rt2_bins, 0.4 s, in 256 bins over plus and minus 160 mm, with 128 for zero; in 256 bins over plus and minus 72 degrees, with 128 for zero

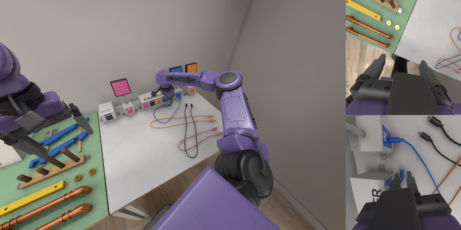R 594 -465 875, 8 -26 -96, -99 4 -10, 21. L 422 41 1118, 0 0 -100, 0 -100 0, 94. Base. Head -42 46. Camera 110 -54 1381, 52 -47 -71, -67 -74 0

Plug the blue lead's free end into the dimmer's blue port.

0 131 128 125 128 127 120 198 128 128 128 128 128 128 0 128 128 128 128 128
